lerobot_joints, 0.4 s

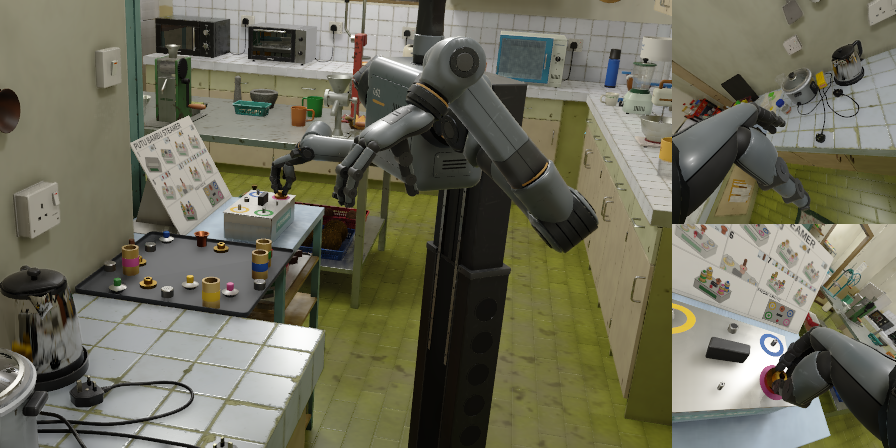R joints -47 12 40 118 21 -52 31, 143 -646 104, 6 -5 -100, 44 -89 7, 10, tips 18 32 122, 25 61 125, 6 57 124, -14 43 56. L joints -14 63 55 131 81 -102 16, 379 477 456, 0 0 -100, -100 0 0, 96, tips 17 13 122, 29 -106 123, 6 -107 125, -18 -107 121. Torso joints 799. Base. Camera 878 1476 791, -38 -87 -33, -92 38 5
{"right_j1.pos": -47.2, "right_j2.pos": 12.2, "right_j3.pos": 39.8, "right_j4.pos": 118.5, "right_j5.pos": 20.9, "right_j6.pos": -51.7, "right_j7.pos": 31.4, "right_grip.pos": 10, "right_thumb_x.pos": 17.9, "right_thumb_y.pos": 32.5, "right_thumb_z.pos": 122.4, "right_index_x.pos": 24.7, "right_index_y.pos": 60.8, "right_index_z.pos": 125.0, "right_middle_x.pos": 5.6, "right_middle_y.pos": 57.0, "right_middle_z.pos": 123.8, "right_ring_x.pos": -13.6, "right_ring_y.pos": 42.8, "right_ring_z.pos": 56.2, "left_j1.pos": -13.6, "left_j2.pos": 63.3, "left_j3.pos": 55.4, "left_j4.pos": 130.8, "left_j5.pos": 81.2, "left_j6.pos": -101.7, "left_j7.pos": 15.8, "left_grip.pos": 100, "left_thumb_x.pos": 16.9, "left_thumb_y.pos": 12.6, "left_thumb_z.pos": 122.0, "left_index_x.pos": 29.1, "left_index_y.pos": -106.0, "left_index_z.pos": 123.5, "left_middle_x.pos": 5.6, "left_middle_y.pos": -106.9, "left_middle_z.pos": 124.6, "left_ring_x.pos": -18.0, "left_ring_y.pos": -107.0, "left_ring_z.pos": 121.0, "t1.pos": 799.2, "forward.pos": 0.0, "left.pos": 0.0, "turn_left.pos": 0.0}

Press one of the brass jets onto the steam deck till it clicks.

{"right_j1.pos": -46.8, "right_j2.pos": 12.3, "right_j3.pos": 39.5, "right_j4.pos": 117.7, "right_j5.pos": 21.0, "right_j6.pos": -51.9, "right_j7.pos": 31.4, "right_grip.pos": 0, "right_thumb_x.pos": 20.9, "right_thumb_y.pos": 62.9, "right_thumb_z.pos": 108.8, "right_index_x.pos": 23.7, "right_index_y.pos": 42.0, "right_index_z.pos": 117.7, "right_middle_x.pos": 5.6, "right_middle_y.pos": 42.2, "right_middle_z.pos": 115.9, "right_ring_x.pos": -13.4, "right_ring_y.pos": 42.4, "right_ring_z.pos": 56.6, "left_j1.pos": -13.3, "left_j2.pos": 63.8, "left_j3.pos": 55.2, "left_j4.pos": 131.0, "left_j5.pos": 81.4, "left_j6.pos": -101.9, "left_j7.pos": 16.4, "left_grip.pos": 100, "left_thumb_x.pos": 16.9, "left_thumb_y.pos": 12.6, "left_thumb_z.pos": 122.0, "left_index_x.pos": 29.1, "left_index_y.pos": -106.0, "left_index_z.pos": 123.5, "left_middle_x.pos": 5.6, "left_middle_y.pos": -106.9, "left_middle_z.pos": 124.6, "left_ring_x.pos": -18.0, "left_ring_y.pos": -107.0, "left_ring_z.pos": 121.0, "t1.pos": 798.0, "forward.pos": 0.0, "left.pos": 0.0, "turn_left.pos": 0.0}
